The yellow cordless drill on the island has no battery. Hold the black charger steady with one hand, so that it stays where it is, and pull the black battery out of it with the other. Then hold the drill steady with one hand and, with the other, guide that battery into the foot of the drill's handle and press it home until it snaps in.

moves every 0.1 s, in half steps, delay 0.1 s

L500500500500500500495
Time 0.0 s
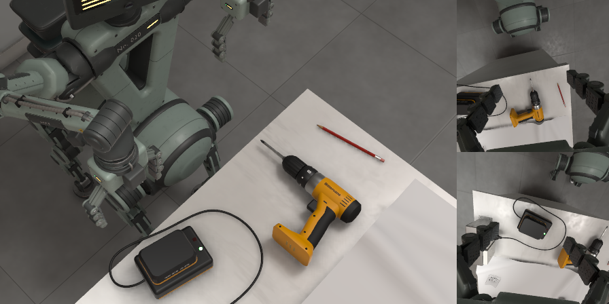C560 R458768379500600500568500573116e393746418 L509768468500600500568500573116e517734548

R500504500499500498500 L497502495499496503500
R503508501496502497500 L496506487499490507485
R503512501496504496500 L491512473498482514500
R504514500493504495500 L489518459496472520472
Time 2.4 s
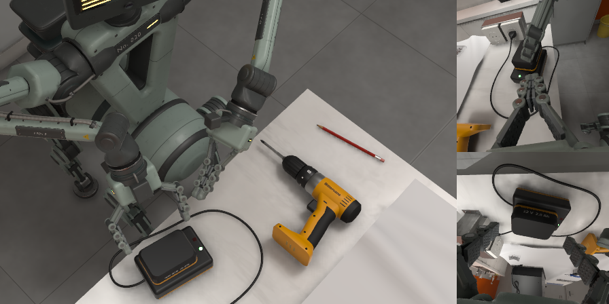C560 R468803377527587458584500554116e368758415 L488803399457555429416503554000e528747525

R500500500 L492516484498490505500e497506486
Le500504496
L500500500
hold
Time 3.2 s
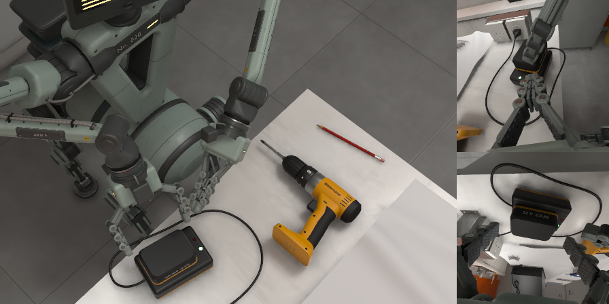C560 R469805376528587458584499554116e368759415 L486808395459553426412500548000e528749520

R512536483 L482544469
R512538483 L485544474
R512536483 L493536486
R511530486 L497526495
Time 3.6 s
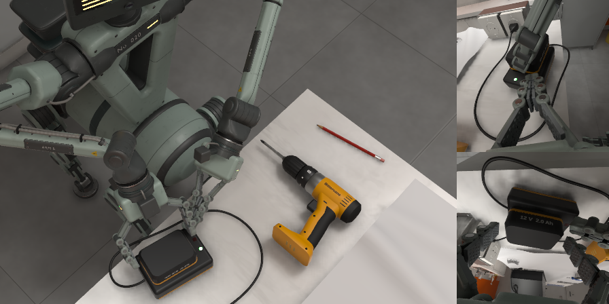C560 R471813373527587458584500554116e370760413 L483817389459553426412500548000e528754512

R509524487 L498522501
R505518491 L498524501
R502510495
hold
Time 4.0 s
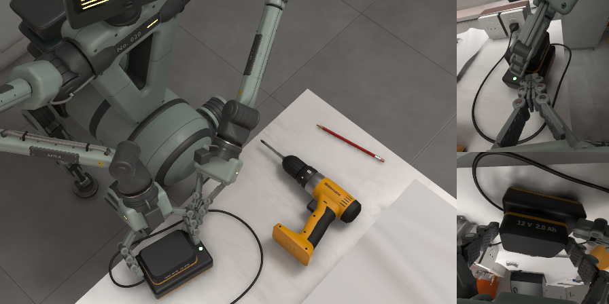C560 R473817371528586458584500554116e372760411 L483818389459551425412501548000e530756511

R501502497500500500471
hold
hold
hold
hold
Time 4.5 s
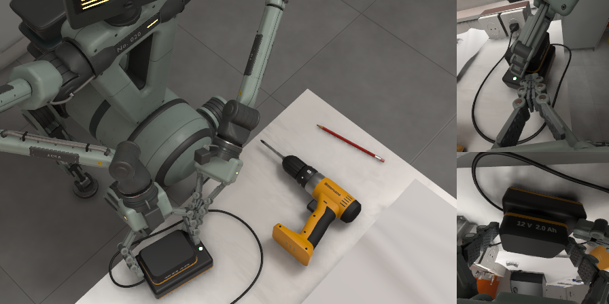C560 R473817371528586458584500554115e372761411 L483818389459551424412501548000e530756511

hold
hold
hold
hold
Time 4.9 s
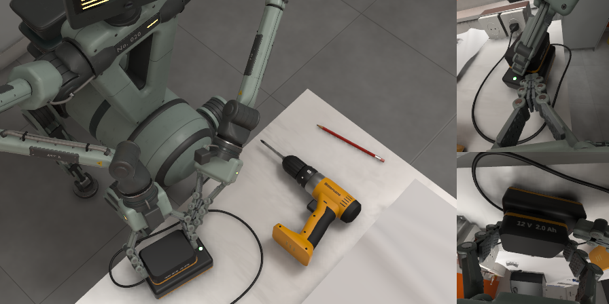C560 R473817371528586458584500554099e372761411 L483818389459551424412501548000e530756511

R501498497
R501492497
R501484497
R501478497
R501470497
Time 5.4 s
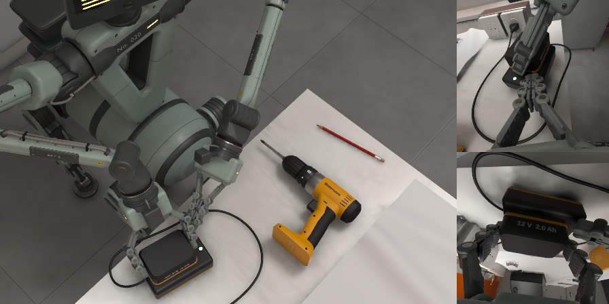C560 R473815370528586457584500554099e372760412 L483818389459551425412501548000e530756512

R501478497
R501478497
R502478499
R502484499
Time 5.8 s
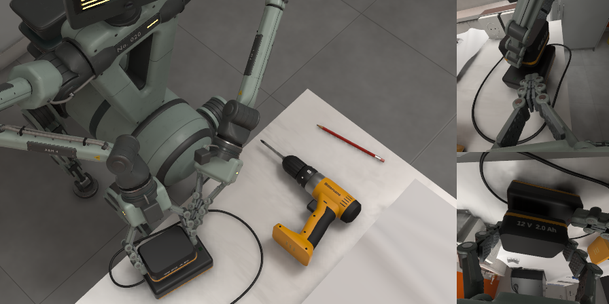C560 R473811370528586458584500554099e372759412 L483818389459551424412501548000e530756512

hold
hold
hold
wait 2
R502502495
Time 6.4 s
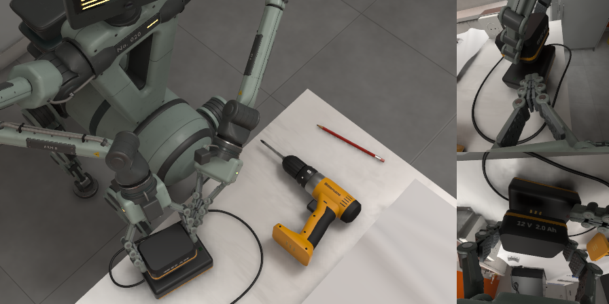C560 R473808371528586458584500554099e373758413 L483818389459551424412501548000e530756512

R502504495
hold
hold
hold
L498510501
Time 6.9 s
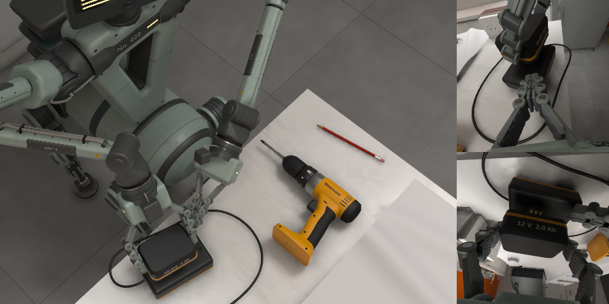C560 R473809370528586458584500554099e373758413 L483818389459551424412501548000e530756512

L502494504
R506498499504504500500 L512474521e490472525
R513496505511508499500 L528454538501500497500
R521494507518516496500 L547454541503498492500
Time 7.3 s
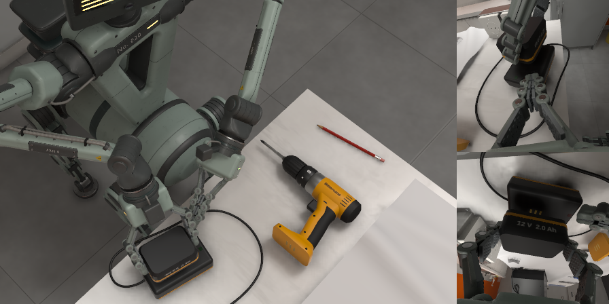C560 R474809370527588460585498552099e374758413 L485814392459553426412500548000e528753514

R527496505526522494500 L563464533506498486523
R534492505530524494500 L580472523511498481500
R539488507532528493500 L589478514513496476537
R540486509533530490500 L594482509514494473500
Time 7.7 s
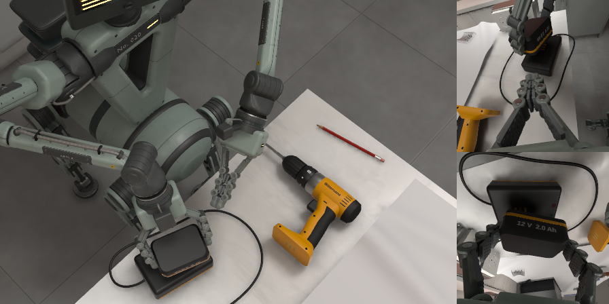C560 R481808371525593474592486535099e383755411 L500806398467562428412508547000e526745524

R540488509535530489500e543512479 L596486504514494471540e479488497
R539492507534528492500e542528468 L597490501514494471540e498502492
R539496507534528492500e541528471 L597496501513494471540e513512489
R539498507536530491500e538530472 L595504502512494474529e522520487
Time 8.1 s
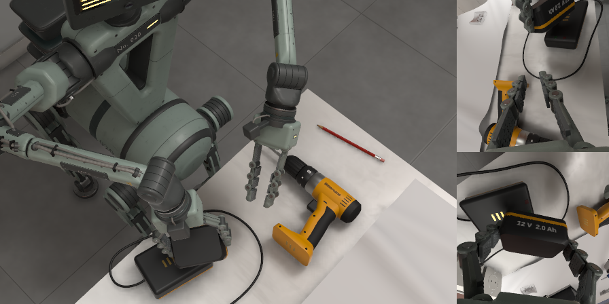C560 R490805373526596494596474508099e393757407 L521804399485574435414522545034e522743524

R540498509536530491500e535528476 L589512500512494474521e527528482
R541502506534528492500e532526480 L579524497511496477500e526530480
R539504507534528492500e530532479 L566530494509498482500e526530480
R535504507530526492500e522530480 L547526495505498487500e522528487
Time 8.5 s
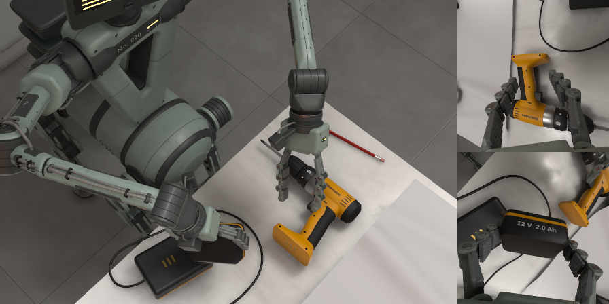C560 R499806375533594514593471479099e402763402 L540807399500581441417533545062e528749520

R529506505526522494500e516520488 L530518497503498492500e519522493
R521504503520516495500 L513508500502498495500e510512497
R514502502512512496500 Le502502499
L498500501500500500500
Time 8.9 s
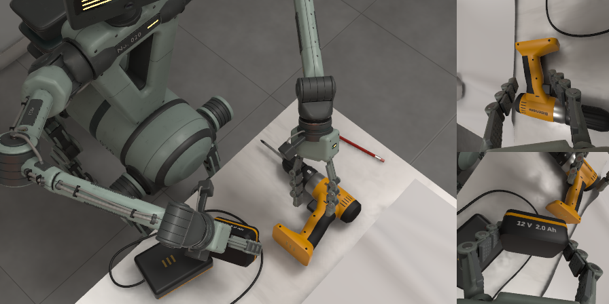C560 R505807376539589525587473460099e406768399 L546811399506582443419537545062e532754518

R501498502
R500498500500500500500
hold
L499502498
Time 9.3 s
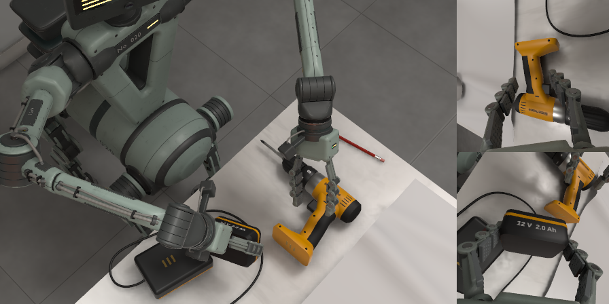C560 R505807376540588525586473458099e406768399 L546810399505582443418537545062e532754518

L501510493
L502520486e513522487
L503530479
L504536476
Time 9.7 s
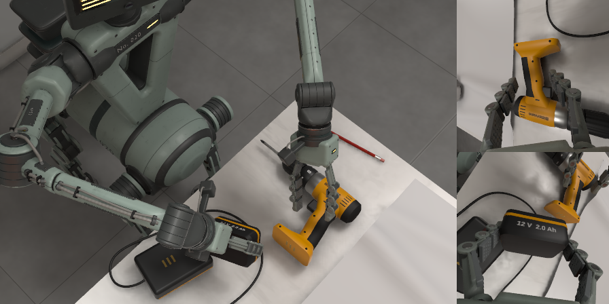C560 R505807376540588525586473458099e406768399 L546815396505582443418536545062e534757515

L501532475
L501528479
L503524483
L502520486
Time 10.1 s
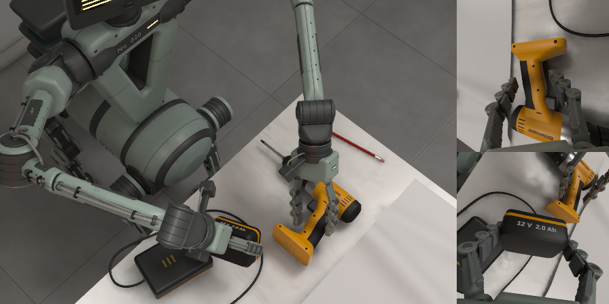C560 R505807376540588525586473458099e406768399 L547820391505582443418536545062e534761511

L500512491
L499504498
hold
L501498502500500500460
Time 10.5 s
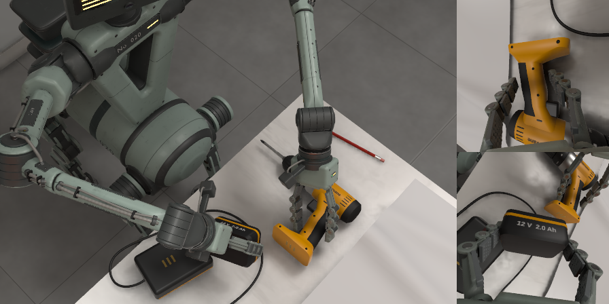C560 R505807376540588525586473458099e406768399 L547823390505582443418536545062e534763509

L500498500500500500460
L500500500500500500460
hold
hold
L500500500500500500460
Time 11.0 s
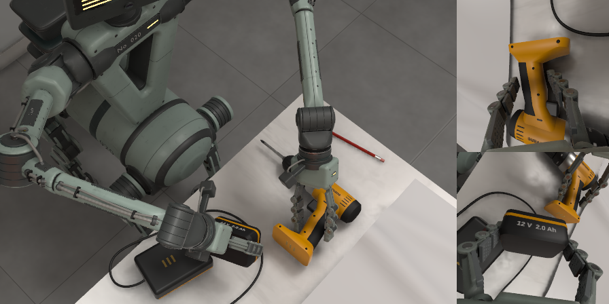C560 R505807376540588525586473458099e406768399 L547823390505582443418536545051e534763509

L500498500500500500460
L500498500500500500490
L500498500500500500490
L500498500500500500490
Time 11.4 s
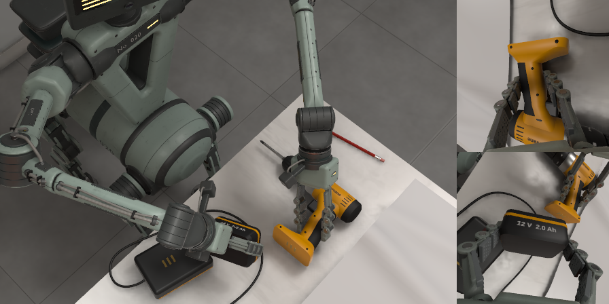C560 R505807376540588525586473458099e406768399 L547823390505582443418536545042e534763509

R500498500502500499500 L500498500498500501500
R504500503504502498500 L500494500495500503500
R508502503508506498500 L499490503492502506500
R515504504513512498500 L496486504487506511500
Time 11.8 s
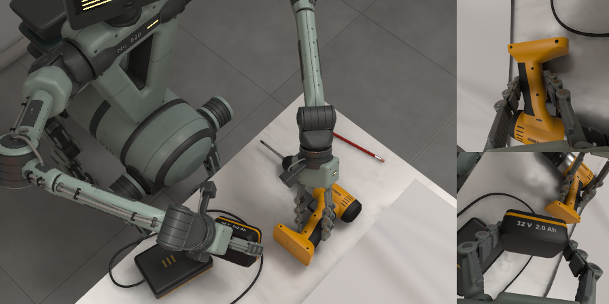C560 R506807376541587526586473456099e406769398 L547822390504581442418536545042e535763510

R520508504516514496500 L494484505487510513500
R524514504521518494500 L490488507489516510500
R528518502524520495500 L487492509496518504500
R529520504524520495500 L488496508498518501500
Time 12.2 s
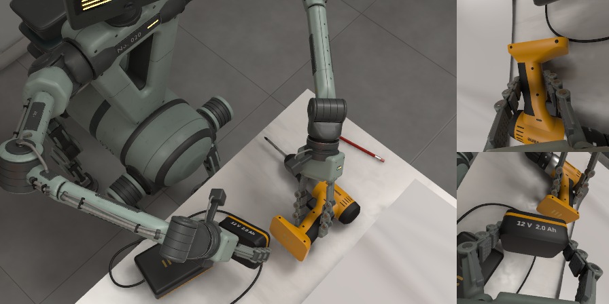C560 R511810377547582533579478443099e408771397 L545820391492576436420533550042e541766515

R529522505524520495500 L492496506498514501500
R528520506524522495500
R527518505524522495500
R524512504521518494500
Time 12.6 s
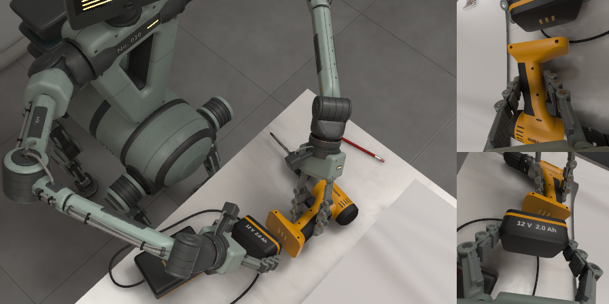C560 R517815378555573540568488427099e409776395 L543820392486576436423533555042e544769516

R521508503518514496500
R515504504513510496500
R511500504507508496500
R503500501504504500500
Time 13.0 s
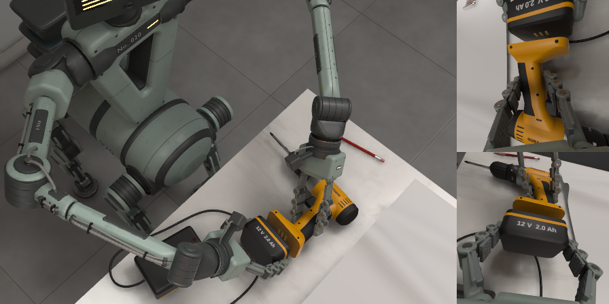C560 R522817378562566543560496420099e409780393 L543820392487576436423533555042e544769516

R500498500
hold
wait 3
R499496503
R498494505
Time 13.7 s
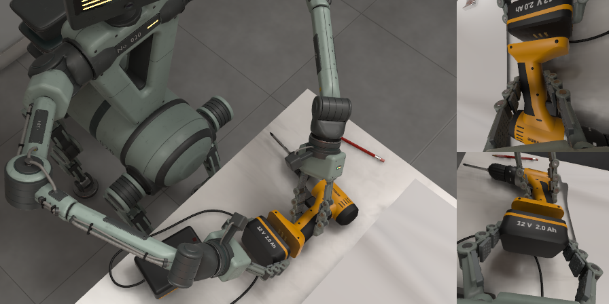C560 R522817378562566543559497419099e409780393 L543820392487576436423533555042e544769516

hold
hold
hold
R507498501
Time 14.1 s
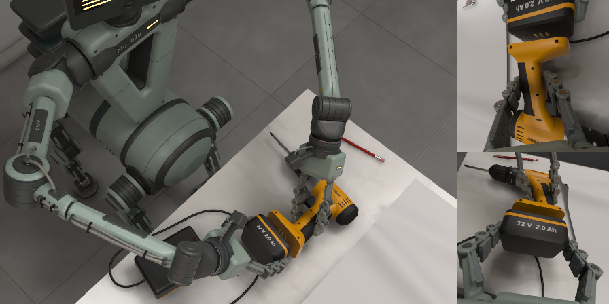C560 R522817379562566543559497419099e409779393 L543820392487576436423533555042e544769516

R515498504500498500500
R516500505
R512500507499498498500e509510496
R510500506e504512496
